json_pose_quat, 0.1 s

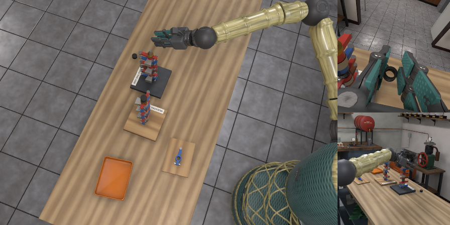R 967 -309 230, 87 -1 -50, -1 -100 0, 23. Camera 689 436 1364, 9 -36 -93, -94 -35 4
{"arm": {"position": [0.967, -0.309, 0.230], "rotation": [0.002, 0.865, -0.004, 0.502], "gripper": 0.023}}

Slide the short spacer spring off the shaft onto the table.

{"arm": {"position": [0.966, -0.329, 0.183], "gripper": 0.001}}
